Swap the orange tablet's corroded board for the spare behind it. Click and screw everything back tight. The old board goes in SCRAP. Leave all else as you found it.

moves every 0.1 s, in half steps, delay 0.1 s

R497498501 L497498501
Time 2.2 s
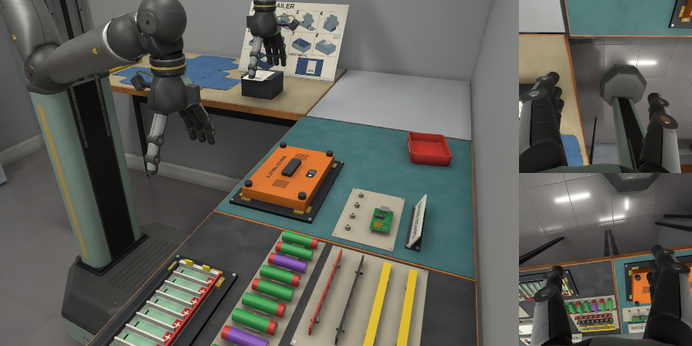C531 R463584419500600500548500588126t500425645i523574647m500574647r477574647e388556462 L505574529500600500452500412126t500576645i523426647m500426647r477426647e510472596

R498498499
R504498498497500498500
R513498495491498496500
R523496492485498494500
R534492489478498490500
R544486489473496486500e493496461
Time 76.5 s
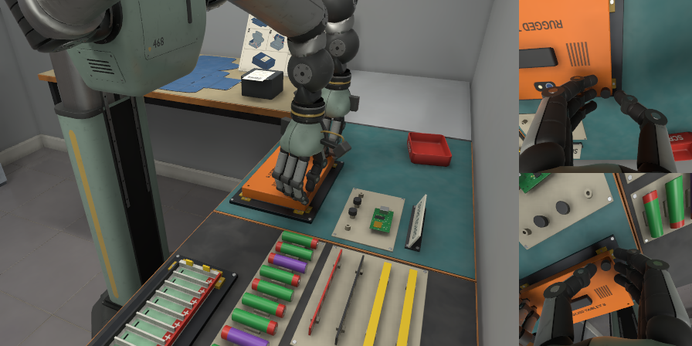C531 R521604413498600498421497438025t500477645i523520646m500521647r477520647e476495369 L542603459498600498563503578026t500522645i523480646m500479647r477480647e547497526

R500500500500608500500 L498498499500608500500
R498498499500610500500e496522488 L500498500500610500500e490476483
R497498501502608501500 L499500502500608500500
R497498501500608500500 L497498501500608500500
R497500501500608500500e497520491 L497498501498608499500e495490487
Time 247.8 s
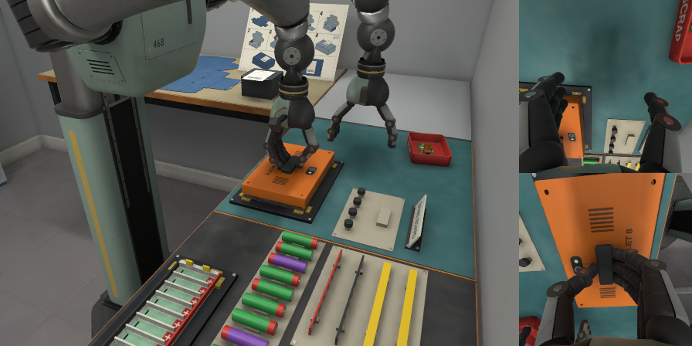C531 R517603442500600499409500542018t500481645i523518646m500517646r477517646e488500383 L561599464500600500591500458117t500568645i523434647m500434647r477434647e548500532

R498504499 Lt500492500i500510500m500511500r500510500
R497504501 Lt500494499i500511500m500511500r500510500
R497506501 Lt500494499i500511500m500511500r500511500
Lt500493499i500511500m500511500r500511500
R497498501 Lt500492500i500511500m500511500r500511500
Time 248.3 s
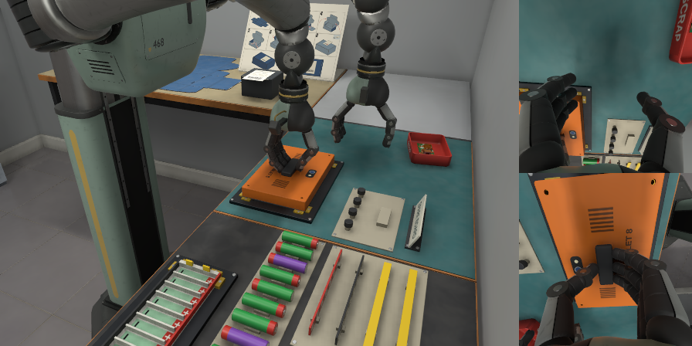C531 R517605442500600499409500542018t500481645i523518646m500517646r477517646e488502383 L561599464500600500591500458089t500557645i523451646m500450647r477450647e548500532

Lt500491500i500511500m500511500r500511500
Lt500491500i500512500m500512500r500512500
Lt500490500i500512500m500512500r500512500
Lt500490500i500512500m500512500r500512500
Lt500490500i500512500m500512500r500512500
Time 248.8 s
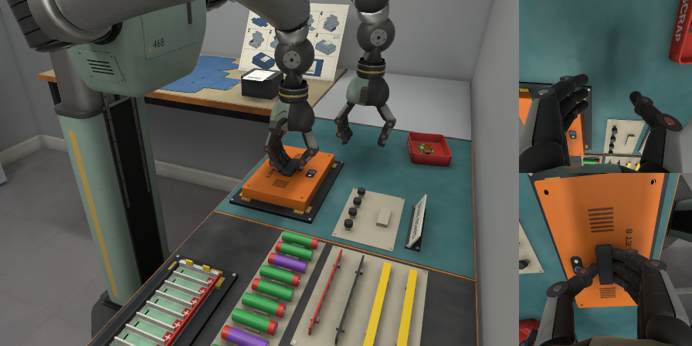C531 R517605442500600499409500542018t500481645i523518646m500517646r477517646e488502383 L561599464500600500591500458060t500545645i523468647m500468647r477467647e548500531

Lt500490500i500506500m500507500r500507500
Lt500489500i500505500m500505500r500505500
Lt500488500i500504500m500504500r500504500
Lt500488500
Lt500497499m500503499r500503499
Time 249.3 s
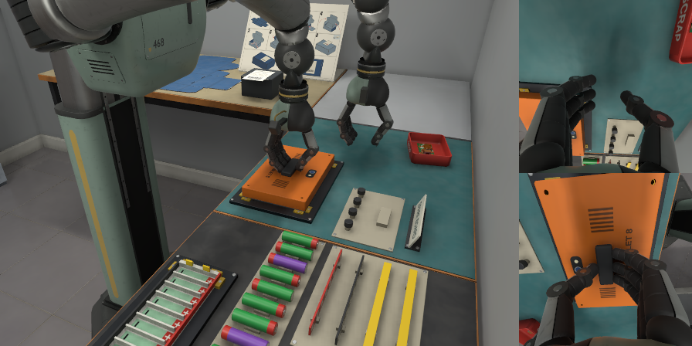C531 R517605442500600499409500542018t500481645i523518646m500517646r477517646e488502383 L561599464500600500591500458035t500530645i523478647m500478647r477478647e548500532

Lt500489496i500507498m500507498r500507498
Rt500511496i500494498m500494498r500495498 Lt500497500i500501500m500500501r500501500
Rt500501500i500499500m500499500r500499500 Lt500497500i500501500m500500501r500501500
Rt500499500i500501500m500501500r500501500 Lt500490498i500504499m500504499r500504499
Lt500499501i500498501m500498500r500498501
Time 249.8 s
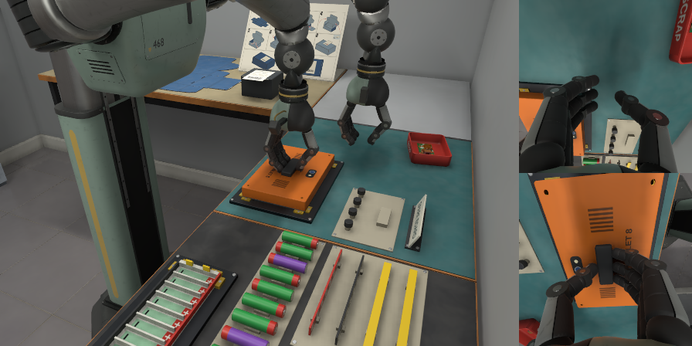C531 R517605442500600499409500542020t500480645i523518647m500518647r477518646e488501383 L561599464500600500591500458024t500523644i523482646m500481647r477482646e548500532

R498500499t500500499i500501500m500501500r500501500 Li500497501r500497501
Rt500500499i500501500m500501500r500501500
Rt500495500i500505500m500505500r500505500
Rt500492500i500509500m500509500r500507500
Ri500509500m500510500
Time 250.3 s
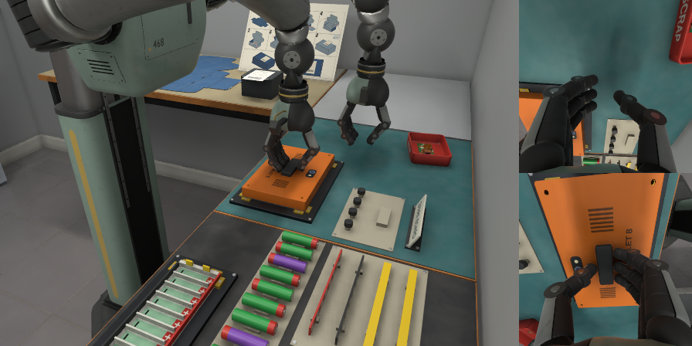C531 R517605442500600499409500542027t500477645i523521647m500521647r477521646e488502383 L561599464500600500591500458024t500522645i523480647m500479647r477480647e548500532

Rt500496500i500508500m500508500
Rt500499500m500505500
hold
R499490497 L495500489
R502472489 L492502470
